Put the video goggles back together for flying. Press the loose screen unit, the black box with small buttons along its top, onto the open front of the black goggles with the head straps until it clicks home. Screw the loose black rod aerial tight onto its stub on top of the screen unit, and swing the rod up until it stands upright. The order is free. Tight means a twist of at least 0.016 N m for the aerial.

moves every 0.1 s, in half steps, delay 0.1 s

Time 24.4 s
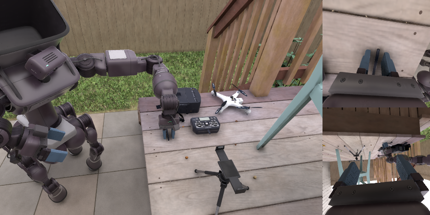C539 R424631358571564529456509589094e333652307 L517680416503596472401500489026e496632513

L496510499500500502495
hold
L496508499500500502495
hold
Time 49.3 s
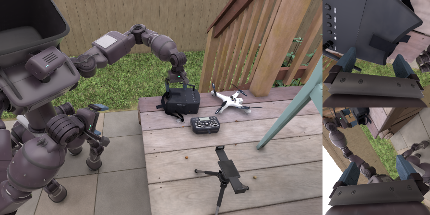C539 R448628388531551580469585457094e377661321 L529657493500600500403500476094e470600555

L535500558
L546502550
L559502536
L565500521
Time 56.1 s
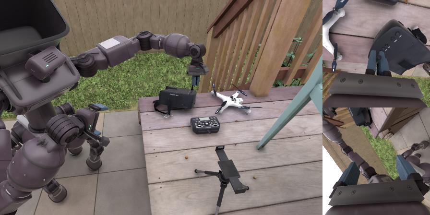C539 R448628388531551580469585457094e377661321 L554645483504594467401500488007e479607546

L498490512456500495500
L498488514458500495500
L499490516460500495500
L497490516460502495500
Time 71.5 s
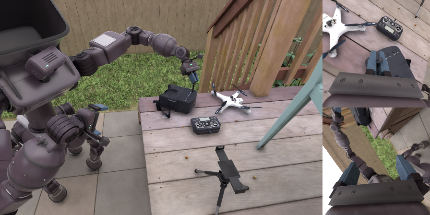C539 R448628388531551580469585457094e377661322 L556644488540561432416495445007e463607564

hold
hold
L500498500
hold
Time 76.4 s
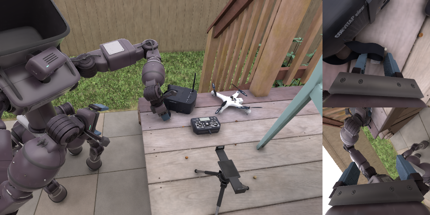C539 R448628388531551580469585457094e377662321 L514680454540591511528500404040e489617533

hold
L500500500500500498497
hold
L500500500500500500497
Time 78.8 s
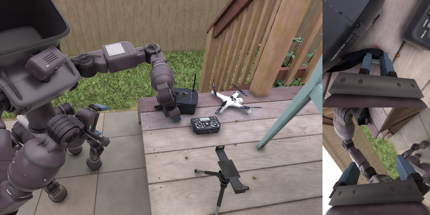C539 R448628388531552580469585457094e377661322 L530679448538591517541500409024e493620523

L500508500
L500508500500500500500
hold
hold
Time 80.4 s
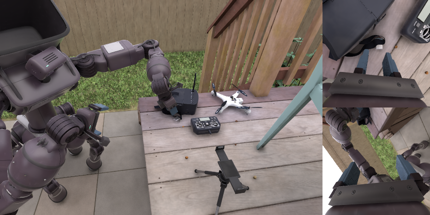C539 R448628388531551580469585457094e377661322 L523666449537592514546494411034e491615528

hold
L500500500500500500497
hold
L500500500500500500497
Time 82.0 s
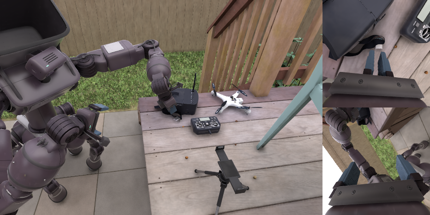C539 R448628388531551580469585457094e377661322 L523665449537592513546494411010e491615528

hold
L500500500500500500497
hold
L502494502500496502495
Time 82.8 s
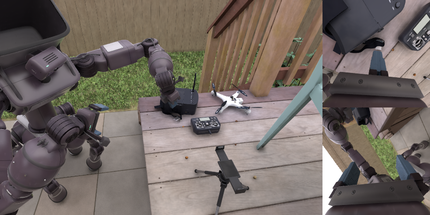C539 R448628388532551580470585457094e377661322 L525655454527595514567492426000e489611531

L549468549481442519500
L556488554481442519500
L561500559481442517500
L562504557483444515500
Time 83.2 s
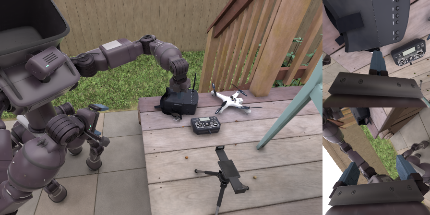C539 R448628388531551580469585457094e377661322 L536651464509599508591494460000e487610535

L555516548486452514500
L543526537488462512500
L523522520493478507500
L509508508
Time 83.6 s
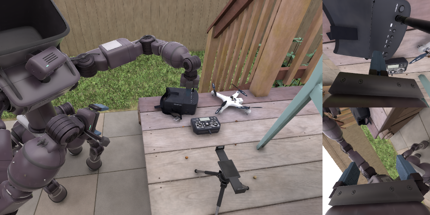C539 R448628388531552580469585457094e377661322 L545655472499600500599501486000e487611536

L500500500
hold
hold
hold
L500516498
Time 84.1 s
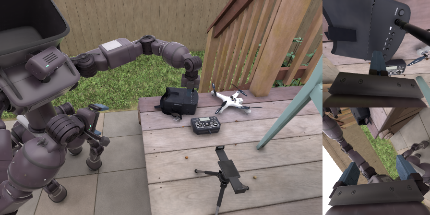C539 R448628388531551580469585457094e377661322 L545655472500600500599500486000e487611536

L501532496
L501540496
L500532498
L500526500
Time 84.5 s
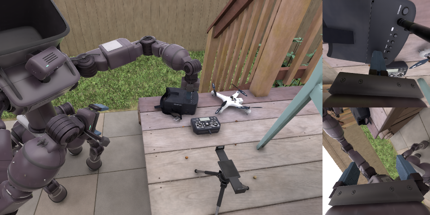C539 R448628388531551580469585457094e377661322 L545660471500600500599500486000e487612536

L500526500
L500528500
L500536500
hold
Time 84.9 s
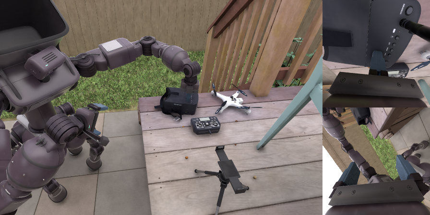C539 R448627388532551580470585457094e377661322 L545662471501600500599499486000e487613536

hold
hold
hold
hold
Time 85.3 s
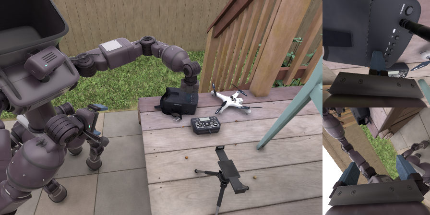C539 R448628388532551580469585457094e377662322 L545662471501600500599499486000e487613536

L500506500
L500476500500500502540
L500444500500500500540
L498416498500500498540e501476494
L497406491500500500540e502474488
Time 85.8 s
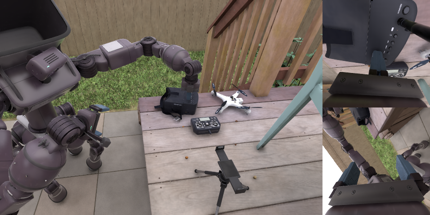C539 R448627388532552580470585457094e377661321 L545652471500600500599500486010e487611535

L501404484500500500540
L499400482500500500540
L495396483500500498540
L483404491498500489540
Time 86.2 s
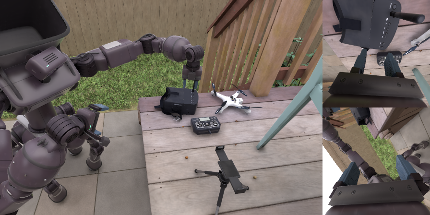C539 R448627388532552580470585457094e377661322 L545635469500600500599500487061e488607531

L473414502497500479500
L463428518495500471500
L458442523493500468500
L457456527493500466500
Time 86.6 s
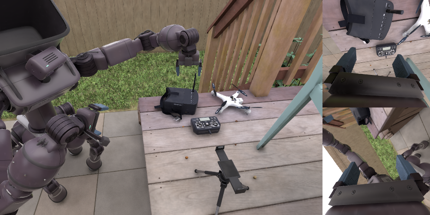C539 R448627388532551580470585457094e377661322 L539618470516599497598484487094e484603539

L460460524493500466500
L473474516495500479500
hold
hold
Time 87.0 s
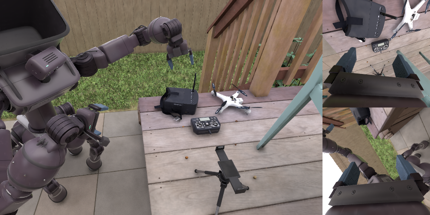C539 R448627388532551580470585457094e377661322 L532611474534594493593465488094e478602547

L502502498
hold
hold
hold
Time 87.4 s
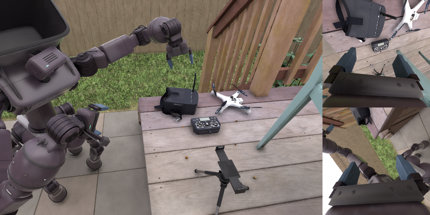C539 R448627388531552580470585457094e377661322 L532611474534594493593466488094e478602547

L500502500
hold
hold
hold
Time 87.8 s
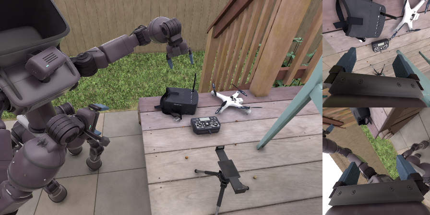C539 R448628388531552580469585457094e377661322 L532611474533594493593466488094e478602547

hold
hold
hold
hold
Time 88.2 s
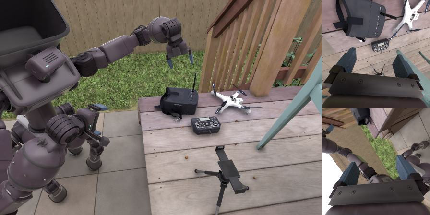C539 R448628388531552580469585457094e377661322 L532611474533594493593466488094e478602547

hold
hold
hold
hold
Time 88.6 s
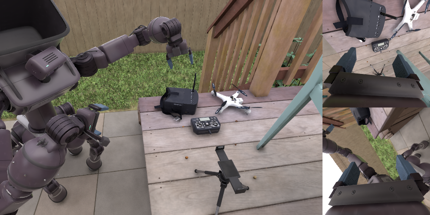C539 R448628388531552580469585457094e377661322 L532611474533594493593466488094e478602547

done
